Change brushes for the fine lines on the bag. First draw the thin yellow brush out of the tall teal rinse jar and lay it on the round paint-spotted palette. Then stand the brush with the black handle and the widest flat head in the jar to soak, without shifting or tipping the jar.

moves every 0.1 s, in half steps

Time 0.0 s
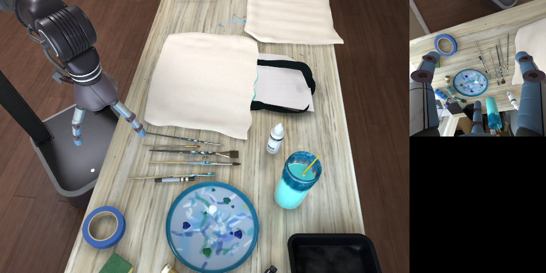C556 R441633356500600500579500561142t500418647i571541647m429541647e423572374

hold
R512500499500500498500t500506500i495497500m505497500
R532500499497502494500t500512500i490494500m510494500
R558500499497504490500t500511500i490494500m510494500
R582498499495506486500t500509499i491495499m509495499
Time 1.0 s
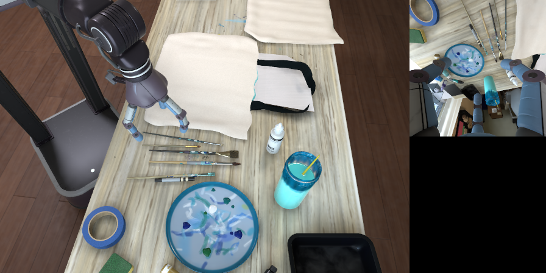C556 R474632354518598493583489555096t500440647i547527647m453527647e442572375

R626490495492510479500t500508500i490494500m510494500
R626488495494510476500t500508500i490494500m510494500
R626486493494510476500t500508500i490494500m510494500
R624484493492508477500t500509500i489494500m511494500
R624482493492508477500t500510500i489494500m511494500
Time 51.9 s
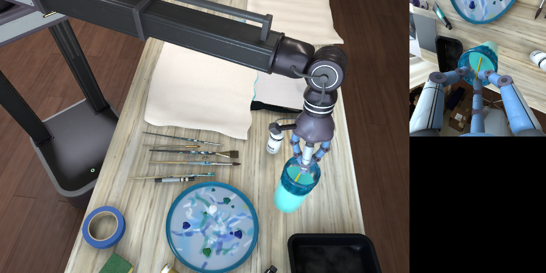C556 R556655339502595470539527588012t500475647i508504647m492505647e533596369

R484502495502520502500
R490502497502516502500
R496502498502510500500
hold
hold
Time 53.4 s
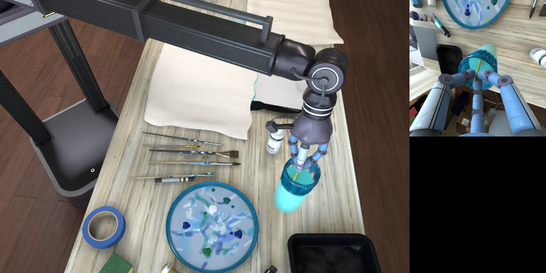C556 R555655339499596472547526585005t500487647i508504647m492505647e533596367

Rt500506500i496498500m504497500
hold
Rt500506500m504498500
Rt500503498i496498497m504498497
Rt500506495i492495494m508495493
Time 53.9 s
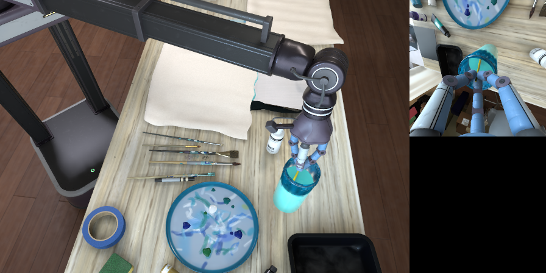C556 R555655339499596472547526585000t500490648i506504647m494504647e533596367

Rt500509494i489492492m512492491
Ri490493493m511493493
hold
hold
R500496500
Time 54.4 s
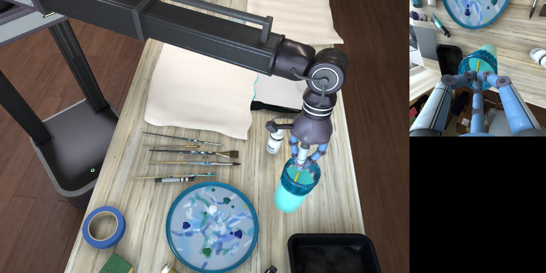C556 R555655339499596472547526585000t500490647i505503646m495503646e533596367

R500486500e500488500
R500472500e500474500
R500456500e500460502
R500442500e500450504
R500432500e501446508
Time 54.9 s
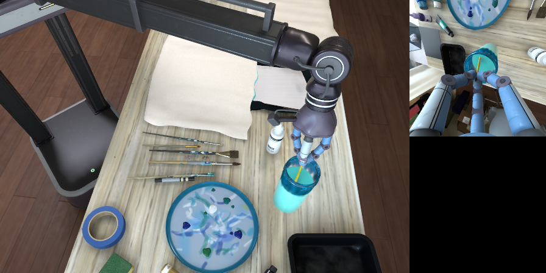C556 R555647339499596471547526584000t500490647i505503646m495503646e533590367

R500432500e501446506
R500434500e500446502
R500434500e500446500
R500434500e500446500
R500434500e500446500
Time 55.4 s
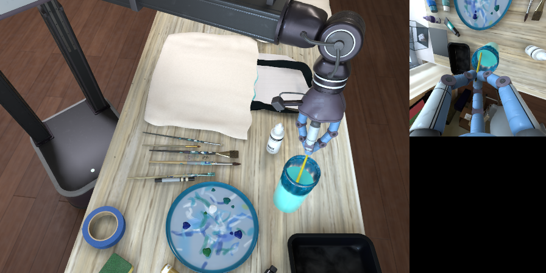C556 R555635339499595470547527584000t500490647i505503646m495503646e533577368

R500434500e500446500
R500436500e500446500
R500438498e500446500
R500444498e500446496
R500456498e499454494
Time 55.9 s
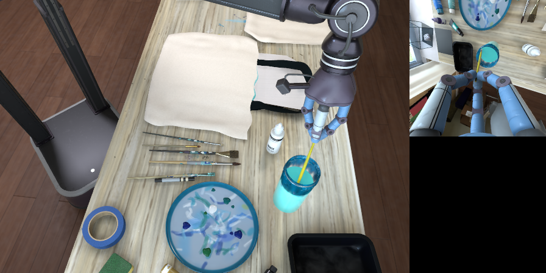C556 R555622339499596471547526584000t500490647i505503646m495503646e533565368

R498474500e500472496
hold
hold
hold
hold
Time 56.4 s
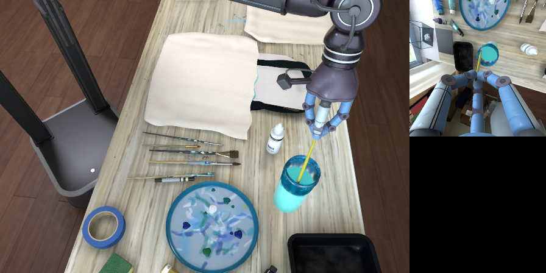C556 R554620339499596472547526585000t500490647i505503646m495503646e533561367

R501496512496494500500
R504494528490488501500
R504490548484480501500
R503486560482476502500
R500482568478470502500
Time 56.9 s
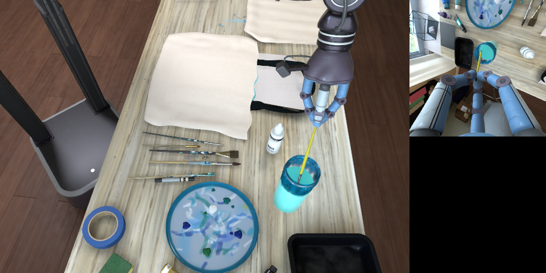C556 R555618347502593463536534587000t500490647i505503646m495503646e532561378

R496480571476466502500
R490478571474464504500
R484476570474464504500
R477474564474466502500i491493494m509493493
R473472559474464502500
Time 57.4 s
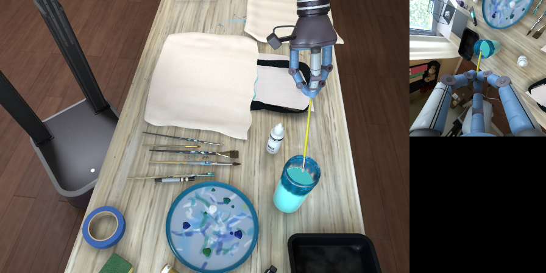C556 R553613362512584447511552585000t500490647i505503646m495503646e523561400

R464470547474464502500
R453470532474464502500
R431468512474466502500
R409468492474466502500
R391470475476468502500
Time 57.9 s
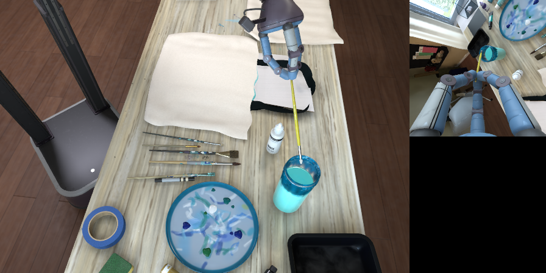C556 R539606366527572436488568572000t500490647i505503646m495503646e502561412

R384472462478472502500
R384476456482476502500
R385478450484478501500
R387482448486480501500
R387482446486482501500
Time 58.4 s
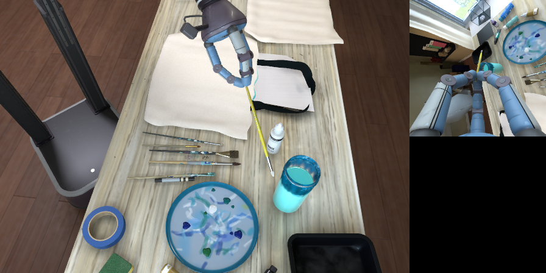C556 R513601355538564433475576559000t500490647i505503646m495503646e470561407

R387484444486484501500
R389484445488484501500
R399486448490488501500
R414488455490490501500
R437492465492492501500
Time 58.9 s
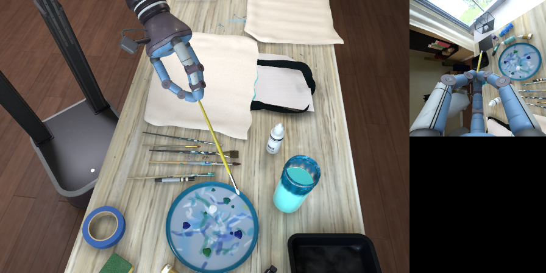C556 R491597344545559433468581550000t500490647i505503646m495503646e444561399

R456494476
R475498486
hold
R498500498
hold
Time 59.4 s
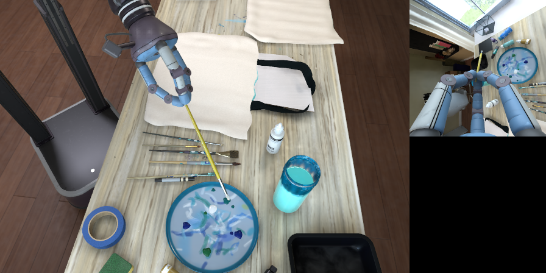C556 R487597342546558433468581548000t500490647i505503646m495503646e438561397

hold
hold
hold
R500504500500498500500
R500512500e500512498
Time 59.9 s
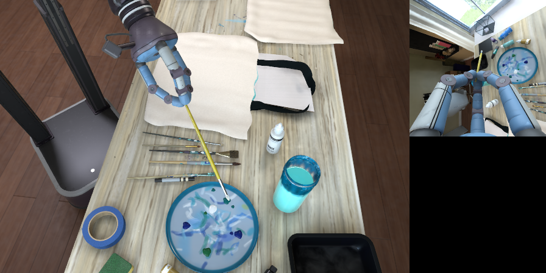C556 R487597342546558433467581548000t500490647i505503646m495503646e438561397

R500522500e500522500
R500532500i492492494m508493495e502532500
R500542500e502542500
R500552500e502548500
R500560500e504552498
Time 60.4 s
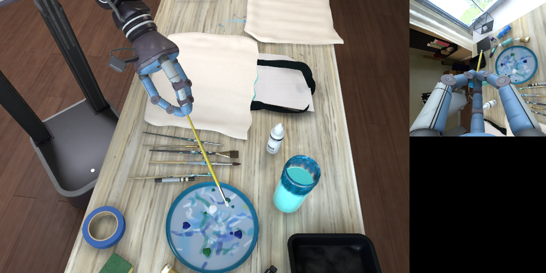C556 R487606342546558433467581548000t500490647i505502646m495503646e437569397

R500568500e506554495
R500568500e506554495
R500562500e504554498
R500560500e502554500
R500558500e502554500
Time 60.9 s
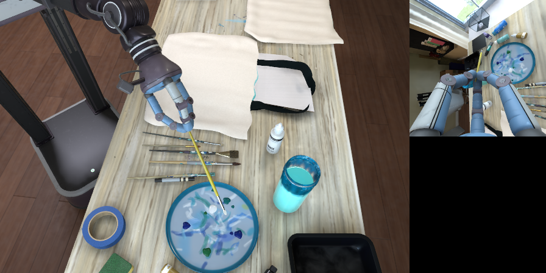C556 R487619342545559434466580549000t500490647i505502646m495503646e438581396

R500560500e502554500
R500560500e502554500
R500560500e502554500
R500560500e502554500
R500560498e502554500
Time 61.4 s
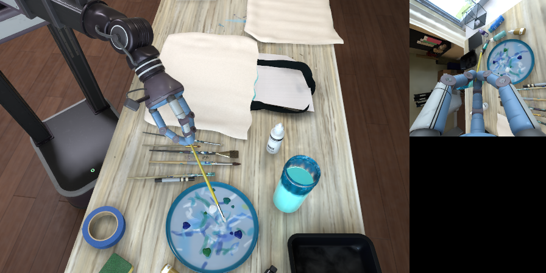C556 R487632342546559434466580549000t500490647i505502646m495503646e438594396

R500560498e502554500
R500560500e502554500
R500562500e502554500
R500560500e502554500
R500560500e502554500
